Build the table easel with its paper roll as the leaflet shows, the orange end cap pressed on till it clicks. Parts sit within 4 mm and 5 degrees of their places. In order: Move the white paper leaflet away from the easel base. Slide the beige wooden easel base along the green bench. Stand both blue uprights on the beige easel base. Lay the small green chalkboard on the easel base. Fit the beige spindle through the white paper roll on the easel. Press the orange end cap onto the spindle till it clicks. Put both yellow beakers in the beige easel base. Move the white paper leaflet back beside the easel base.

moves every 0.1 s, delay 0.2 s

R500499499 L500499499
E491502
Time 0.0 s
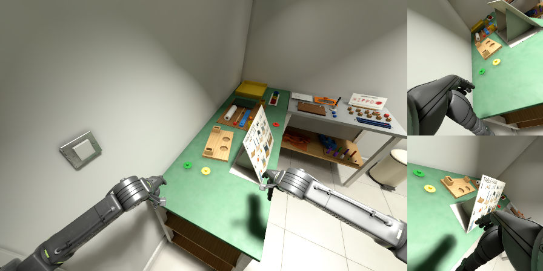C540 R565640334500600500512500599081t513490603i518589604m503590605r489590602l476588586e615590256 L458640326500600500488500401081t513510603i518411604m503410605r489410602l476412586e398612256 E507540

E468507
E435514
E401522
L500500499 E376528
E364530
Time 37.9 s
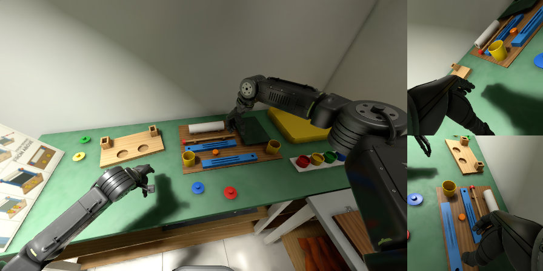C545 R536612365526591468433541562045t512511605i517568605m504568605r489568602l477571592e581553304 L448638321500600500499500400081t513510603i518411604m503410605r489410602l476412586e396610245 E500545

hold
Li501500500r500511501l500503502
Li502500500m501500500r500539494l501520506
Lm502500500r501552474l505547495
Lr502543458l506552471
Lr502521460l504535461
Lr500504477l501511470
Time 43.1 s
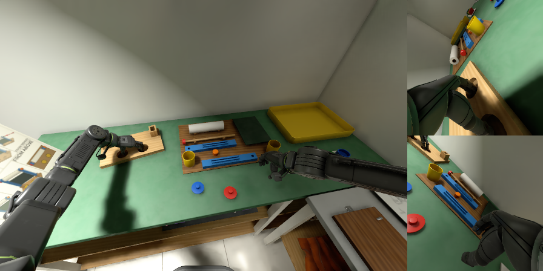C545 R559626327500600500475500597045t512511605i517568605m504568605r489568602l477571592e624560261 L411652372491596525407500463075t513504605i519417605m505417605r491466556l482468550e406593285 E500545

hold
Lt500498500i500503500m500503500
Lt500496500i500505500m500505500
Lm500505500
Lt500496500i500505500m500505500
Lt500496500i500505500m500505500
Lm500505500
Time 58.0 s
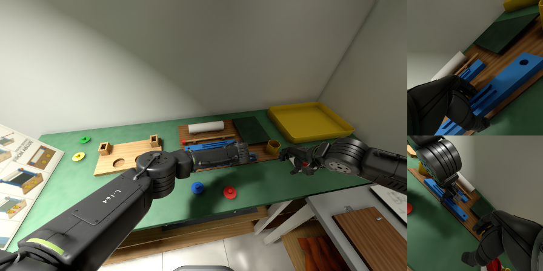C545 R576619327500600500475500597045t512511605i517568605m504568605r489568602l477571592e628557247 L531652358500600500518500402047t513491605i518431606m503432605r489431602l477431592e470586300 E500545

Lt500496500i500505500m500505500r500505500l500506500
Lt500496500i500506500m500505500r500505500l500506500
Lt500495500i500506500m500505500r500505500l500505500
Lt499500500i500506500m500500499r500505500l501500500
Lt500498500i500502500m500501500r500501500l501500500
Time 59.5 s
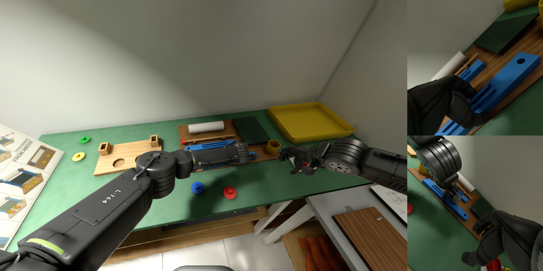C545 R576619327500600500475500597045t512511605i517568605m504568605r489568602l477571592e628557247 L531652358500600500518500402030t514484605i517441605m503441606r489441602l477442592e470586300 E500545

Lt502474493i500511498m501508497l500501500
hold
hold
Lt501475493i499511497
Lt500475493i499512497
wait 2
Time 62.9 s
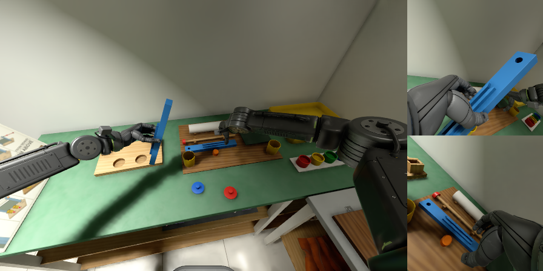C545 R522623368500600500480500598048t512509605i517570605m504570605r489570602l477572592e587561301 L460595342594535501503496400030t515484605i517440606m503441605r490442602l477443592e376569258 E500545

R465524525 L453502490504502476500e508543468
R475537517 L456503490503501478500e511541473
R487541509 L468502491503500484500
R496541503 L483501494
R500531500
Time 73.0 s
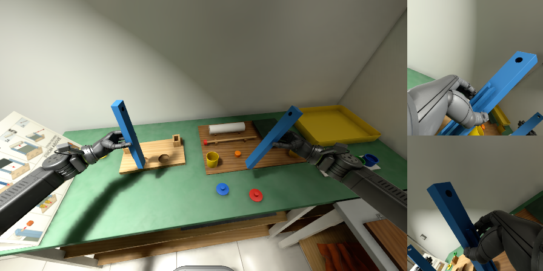C545 R560595338400500501501500600031t513519604i519563606m503562605r490560602l477558592e626587241 L439596338600500500500500400030t515484605i517440606m503441605r490442602l477443592e383588243 E500545

B502549512
B501538509
B501525506
B501511503
hold
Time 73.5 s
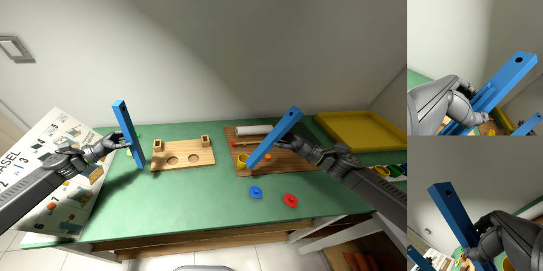C545 R561595337400501502502500600031t513519604i519563606m503562605r490560602l477558592e625587242 L440596338600500500500500400030t515484605i517440606m503441605r490442602l477443592e382588243 E500545

hold
hold
hold
hold
hold
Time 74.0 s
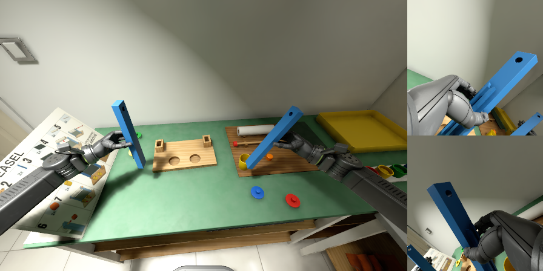C545 R560595338400500502502500600031t513519604i519563606m503562605r490560602l477558592e621587242 L439595338600500500500500400030t515484605i517440606m503441605r490442602l477443592e378588243 E500545

hold
hold
R485498501501499498500e496507505
R468497503501499496500e492513511
R449497505502498494500e488517519
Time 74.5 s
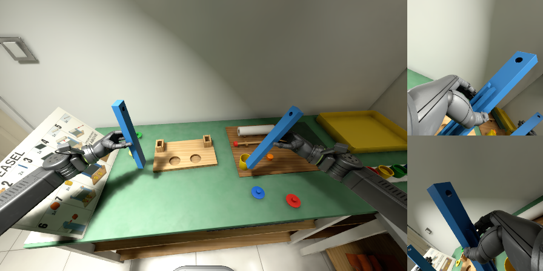C545 R560595338400500502502500600031t513519604i519563606m503562605r490560602l477558592e622587242 L439595338600500500500500400030t515484605i517440606m503441605r490442602l477443592e379588243 E500545

R438496507502498493500e487513528
R430495508503498492500
R427494509503498492500
R425494509503498492500
R425494508503498492500
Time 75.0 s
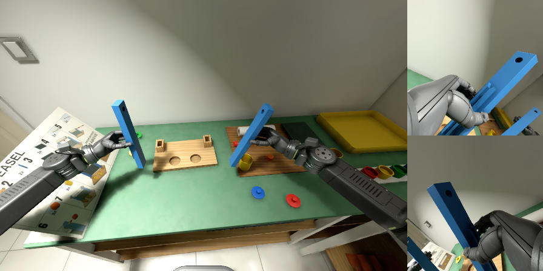C545 R539595341400509499499498600031t513519604i519563606m503562605r490560602l477558592e618591250 L439595338600500500500500400030t515484605i517440606m503441605r490442602l477443592e379588243 E500545

R425494507503498492500
R428494507503498491500e475429578
R431495508504498490500e463428575
R433497510503498489500e451436568
R431497510503499489500
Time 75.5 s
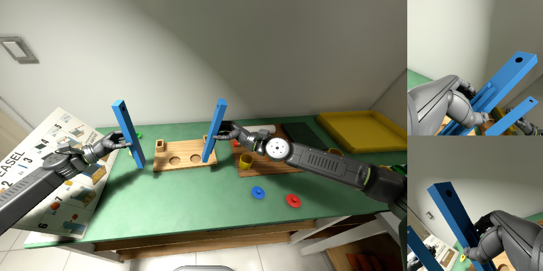C545 R508593344402518496495495600031t513519604i519563606m503562605r490560602l477558592e612578276 L439595338600500500500500400030t515484605i517440606m503441605r490442602l477443592e379588243 E500545

R430497511503499489500
R430497515503499490500
R431498521503499491500
R435499528502499494500
R440500535502499496500
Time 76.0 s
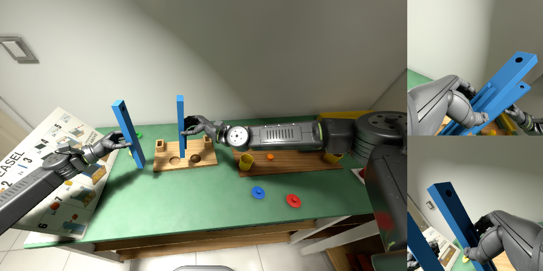C545 R480592349405531494491492599031t513519604i519563606m503562605r490560602l477558592e591557300 L440595338600500500500500400030t515484605i517440606m503441605r490442602l477443592e379588243 E500545

R446501542e433507516
R451502547e435520510 Le501502501
R456506548e436535505
R462512545
R475522533
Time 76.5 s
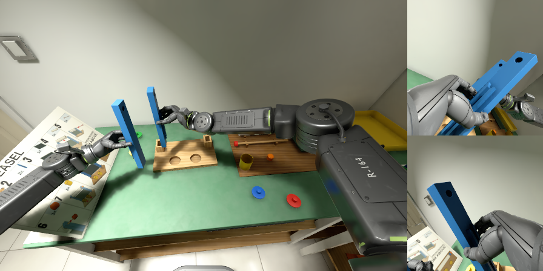C545 R457593365407535492488490599031t513519604i519563606m503562605r490560602l477558592e564556309 L440595338600500500500500400030t515484605i517440606m503441605r490442602l477443592e379588243 E500545

R487530520499502499500
R497527509
R501517503
hold
hold
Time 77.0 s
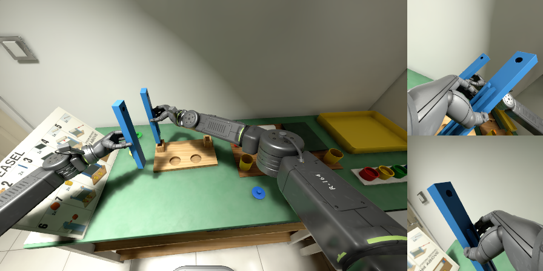C545 R448601376407536493489491599031t513519604i519563606m503562605r490560602l477558592e547575306 L440596338600500500500500400030t515484605i517440606m503441605r490442602l477443592e380588242 E500545

hold
hold
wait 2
R503497498
hold
hold
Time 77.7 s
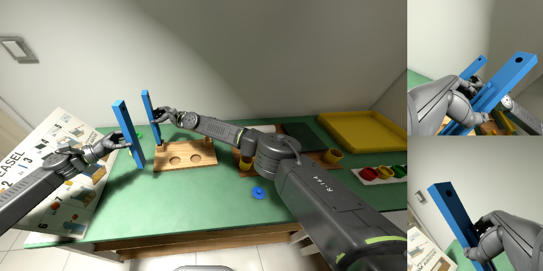C545 R448603376407536493489491599031t513519604i519563606m503562605r490560602l477558592e546577306 L440595338600500500500500400030t515484605i517440606m503441605r490442602l477443592e380588243 E500545

R502498497
hold
hold
hold
R501502498
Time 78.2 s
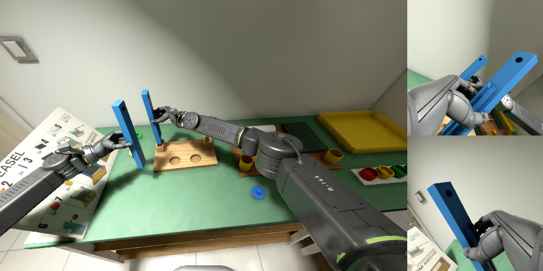C545 R449602376407536493489491599031t513519604i519563606m503562605r490560602l477558592e546576306 L440595338600500500500500400030t515484605i517440606m503441605r490442602l477443592e380588243 E500545

R501506498
R500508498
R501509498
R501510498
R501512498
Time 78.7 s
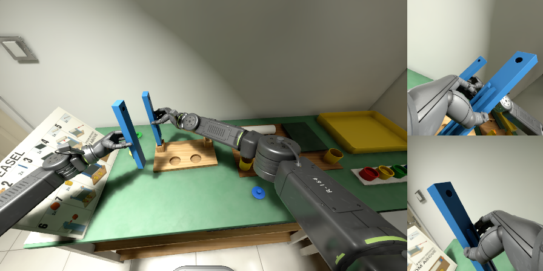C545 R449605376407536493489491599031t513519604i519563606m503562605r490560602l477558592e546578305 L440595338600500500500500400030t515484605i517440606m503441605r490442602l477443592e380588243 E500545

R501516498
R501518498
R501520498
R502520498
R501514497
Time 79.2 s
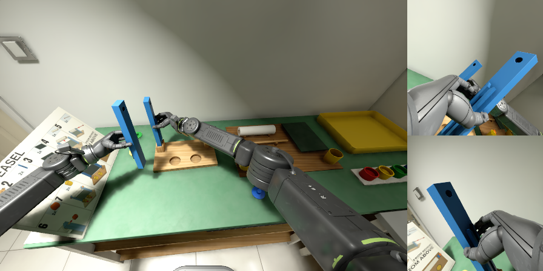C545 R448611376407536493489491599031t513519604i519563606m503562605r490560602l477558592e543585303 L440595338600500500500500400030t515484605i517440606m503441605r490442602l477443592e380588243 E500545

R502508498
hold
hold
hold
hold
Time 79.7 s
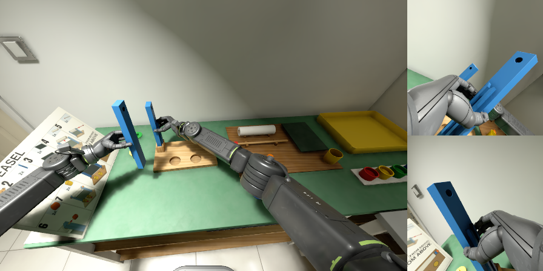C545 R449615376407536493489491599031t514519604i519563606m503562605r490560602l477558592e539590300 L440595338600500500500500400030t515484605i517440606m503441605r490442602l477443592e380588243 E500545

Rt501511498i500494499m500496499
Rt499500500i500499500m500499500
Rt500499500i500501500m500501500r500501500l500501500
Rt499499500i500502500m500502500r500502500l500502500
R501499498t500499500i500502500m500502500r500503500l500503500
Rt500498500i500503500m500503500r500504500l500504500
Rt499490500i499507500m500507500r500509500l500513500
Rt499486500i499512500m500512500r500513500l500517499
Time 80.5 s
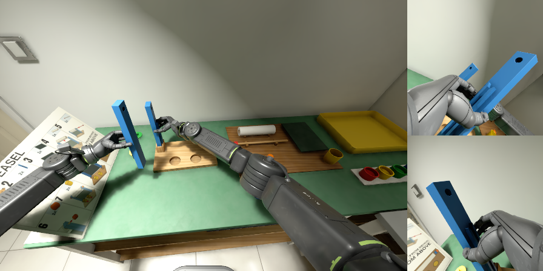C545 R449616376407536493489491599035t514517604i519565606m503564606r490561602l477559592e539590300 L440595338600500500500500400030t515484605i517440606m503441605r490442602l477443592e380588243 E500545

Rt499487500i499509500r500512500l500515499
Rr500508500
hold
hold
hold
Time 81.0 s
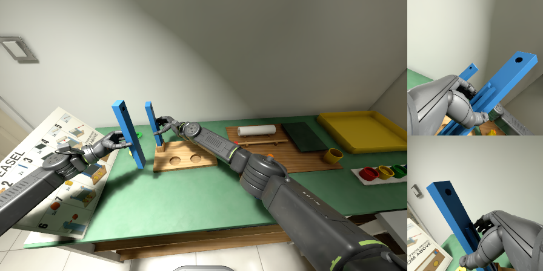C545 R449616376407536493489491599061t513503605i518577606m503576606r490576602l477578591e539590300 L440595338600500500500500400030t515484605i517440606m503441605r490442602l477443592e380588243 E500545

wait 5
R508495499e509495504
R521490500
R533483494
R541479480
R541476463
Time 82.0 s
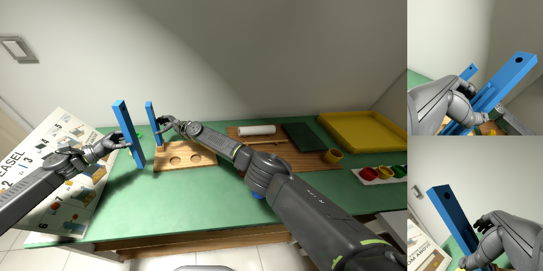C545 R452614376407536494490491599062t513502604i518577606m503577606r490577602l477577591e542588301 L440595338600500500500500400030t515484605i517440606m503441605r490442602l477443592e380588243 E500545

R538477447e568437513
R538479438e560439505 L508499500
R540481436e556449496 L521499504501498500500e510516507
R546482441498500502500e556463488 L539500510502497500500e517527513
R554485449498500503500 L554500515503496501500e524534520
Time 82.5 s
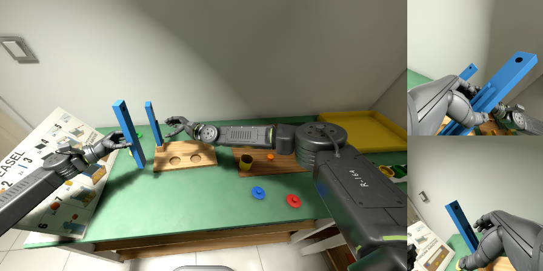C545 R466605361407536494490490599062t513502604i518577606m503577606r490577602l477577591e568569307 L441596338600500500500500400030t515484605i517440606m503441605r490442602l477443592e380588243 E500545

R561488459498500505500 L564499518504495501500
R567491468498500507500 L570498519504494501500
R571494475498501508500 L571498520504494501500
R573495480498501508500 L572498520504494500500
R567497484499501507500 L563499519504495500500
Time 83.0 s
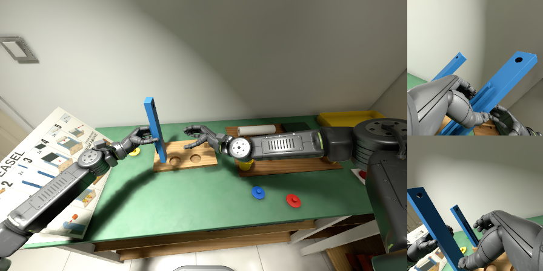C545 R488600343405531495492493599062t513502604i518577606m503577606r490577602l477577591e592560299 L462596345600500506506504400030t515484605i517440606m503441605r490442602l477443592e387599251 E500545

R554498488499501506500 L550499517
R542499490499501504500 L536500516502497501500
R533499492499501504500 L527500515
R530499493e516523465 L524501515501498501500
R537499492499502504500e518501470 L526501522
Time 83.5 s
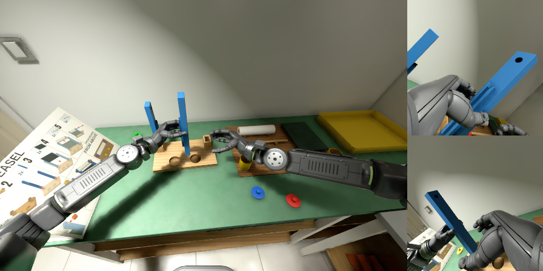C545 R511599338403522496495494600062t513502604i518577606m503577606r490577602l477577591e613571278 L484596353599500511511508401030t515484605i517440606m503441605r490442602l477443592e396601266 E500545

R550499489499502505500e522475472 L532502533501498500500
R562498486498502507500 L535503545
R569498483498501508500 L534503554
R572498481497500508500 L530506556e563509535
R572498481497500508500 L525511554500499501500e566508530
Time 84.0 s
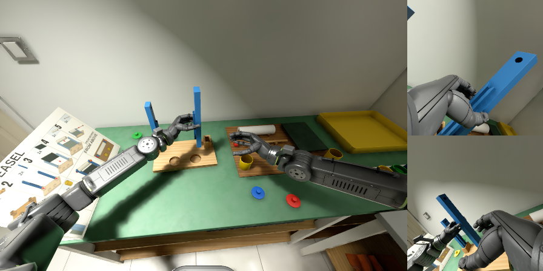C545 R530599335401516499499495600062t513502604i518577606m503577606r490577602l477577591e621570265 L496597365599500513513509401030t515484605i517440606m503441605r490442602l477443592e406602278 E500545

R571498482497501508500 L519518543e562509521
R569498483498501508500 L512526528e552511510
R563499485498501507500 L506526513e536510502
R553498487498501506500 L502519504e521507499
R537498490 Le510503499
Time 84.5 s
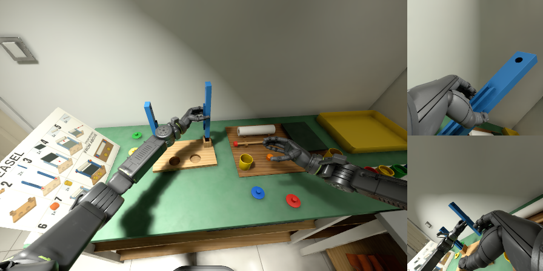C545 R558598329400505501501499600062t513502604i518577606m503577606r490577602l477577591e627561248 L504603384599501513513510401030t515484605i517440606m503441605r490442602l477443592e430606288 E500545

R521499494
R509499497500500501500
hold
hold
hold
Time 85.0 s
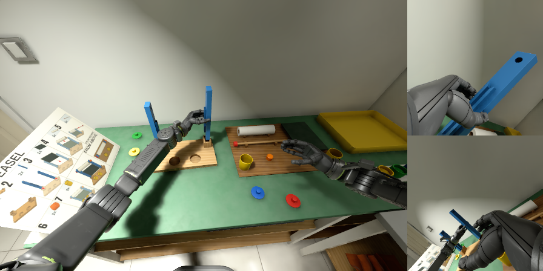C545 R570598326400501502502500600062t513502604i518577606m503577606r490577602l477577591e629559241 L505607384599501514514510401030t515484605i517440606m503441605r490442602l477443592e435608287 E500545

hold
hold
R498499500 L498498499
R497499500 L496498499
R496499500
R497499500
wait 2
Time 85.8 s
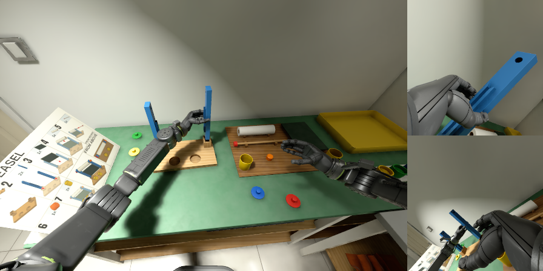C545 R570598326400500502502500600062t513502604i518577606m503577606r490577602l477577591e629559242 L504607384599501514514510401030t515484605i517440606m503441605r490442602l477443592e435608287 E500545

hold
L499503498500501499500
L500507498
L500509498
L499510499
L499511499
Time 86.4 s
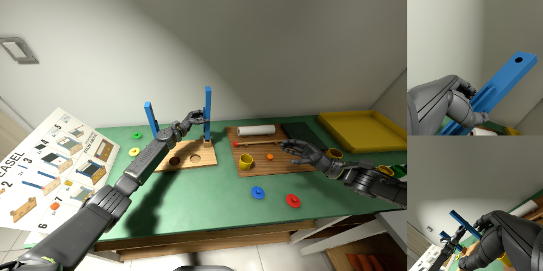C545 R570598326400500502502500600062t513502604i518577606m503577606r490577602l477577591e629560242 L504608384599500513513509401030t515484605i517440606m503441605r490442602l477443592e435609287 E500545

L499513499
L499516499
L499519499
L499521498
L499520498
